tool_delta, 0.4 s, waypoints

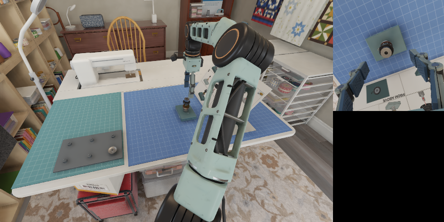R 115 444 672, 1 100 0, -12 0 99, 90. Base. Camera 614, 0 66 75, 100 0 0

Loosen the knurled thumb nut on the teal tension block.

R501500499499500591500 B500500500
